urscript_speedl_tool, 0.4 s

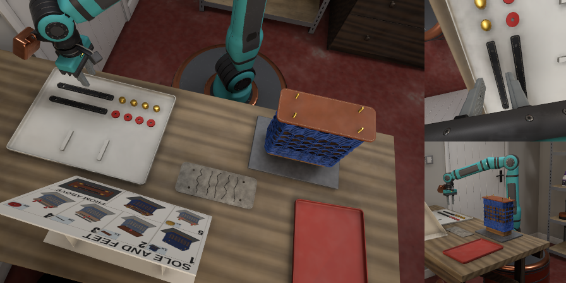R -347 722 528, 1 100 0, -24 0 -97, 34. Base. Camera 826, 4 91 40, 100 -5 0

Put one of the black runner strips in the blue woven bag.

speedl(in_tool([-0.016, -0.001, 0.094, -0.01, 0.00, 0.02]), a=5)
rq_move(175)
set_base([0.000, 0.000, 0.000])
